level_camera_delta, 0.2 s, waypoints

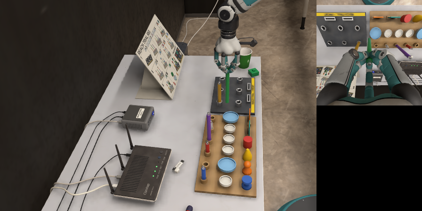R 203 829 1295, 0 100 -1, -91 0 -41, 11, tips 0 -13 146, 13 -4 146, 8 11 146, -8 11 146, -13 -4 146. Base. Camera 1087, -6 61 79, 99 10 0

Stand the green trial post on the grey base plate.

R507508598501500500489t500509495i487504492m492490492r508489492l513505492 B500500501
